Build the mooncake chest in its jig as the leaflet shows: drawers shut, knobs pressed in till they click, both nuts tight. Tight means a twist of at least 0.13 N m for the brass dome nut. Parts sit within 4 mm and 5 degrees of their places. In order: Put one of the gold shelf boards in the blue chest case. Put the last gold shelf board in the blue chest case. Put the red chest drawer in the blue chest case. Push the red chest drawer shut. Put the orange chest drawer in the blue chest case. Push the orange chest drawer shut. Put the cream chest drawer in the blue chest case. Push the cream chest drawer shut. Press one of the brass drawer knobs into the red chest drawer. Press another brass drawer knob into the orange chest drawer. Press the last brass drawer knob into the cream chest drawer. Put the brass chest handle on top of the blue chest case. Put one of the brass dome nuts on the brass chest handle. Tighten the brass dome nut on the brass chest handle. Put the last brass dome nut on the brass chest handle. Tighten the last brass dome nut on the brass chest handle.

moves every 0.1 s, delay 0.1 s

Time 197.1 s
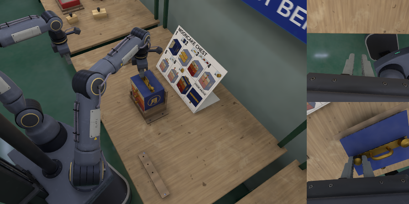C555 R488706436499600499499499400019e446646370 L396695448500600500543500410016e338630397

R501501499499558499500
R501501499500557499500
R501501498500557499500
R501501498499558499500
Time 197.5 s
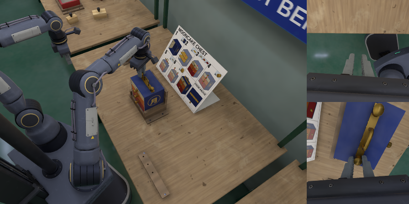C555 R487706436499600500427499431019e441649373 L396695448500600500543500410016e338630397

R500501498499556499500e490509509
R501501498499536499500
R501501499500514500500
hold
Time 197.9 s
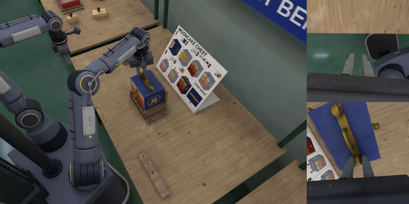C555 R487706436499600499403499477019e439651375 L396695448500600500543500410016e338630397

hold
R501501498500500500515
R501501498500500500506
hold
R500500499
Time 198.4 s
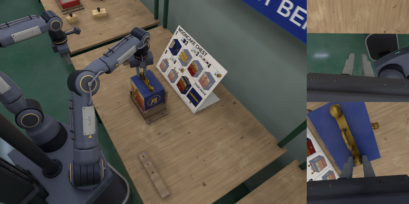C555 R488707436499600499403499477032e439651375 L397695448500600500543500410016e338630397

hold
hold
R500499499500499500500
R499498499501493499500
R499497499501484499500
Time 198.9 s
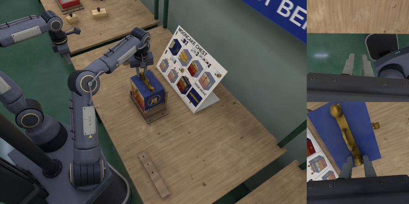C555 R488707436499600499403499476025e439651375 L397695448500600500543500410016e337630396

R499497499501468499500
R501498498501453500500
R501499498500445500500e508494495
R500499498500444500500
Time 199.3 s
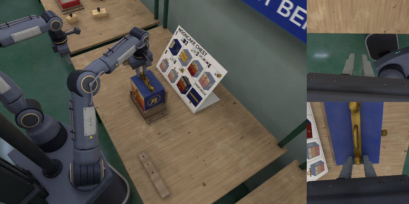C555 R487706436500600500427500432025e441648372 L397695448500600500543500410016e337630396

R499499499500444500500
R500499498500445500500
R500500499500444500500
R500499499500444500500e509498496
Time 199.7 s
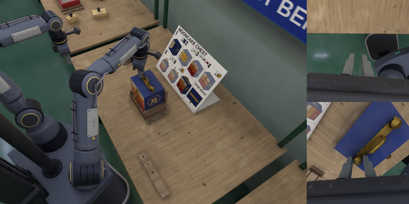C555 R487706436500600500498500400025e445645370 L397695448500600500543500410016e337630396

R501499499500445500500
R500499498500444500500
R500499498500444500500
R500500498500444500500
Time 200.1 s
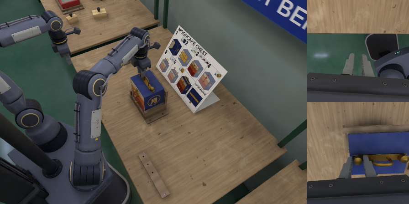C555 R488706436500600500570500428025e449644367 L397695448500600500543500410016e337630396

R500499499500444500500
R500500499500444500500e509499496
R500499499500443500500
R500499498500443500500
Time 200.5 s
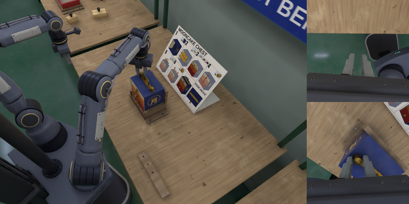C555 R488706436500600500600500499025e454643365 L397695448500600500543500410016e337630396

R500499499501444500500
R500500499501444500500
R500500499500443500500
R500499498500445499500e508501498
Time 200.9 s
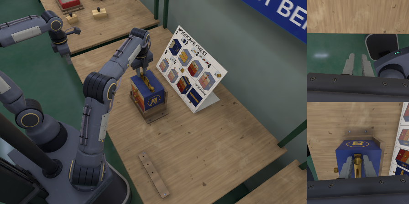C555 R488706436500600500570500571025e459643363 L397695448500600500543500410016e337630396

R500499498500445499500
R499499499500443500500
R500499499500444500500
R500499499500444500500
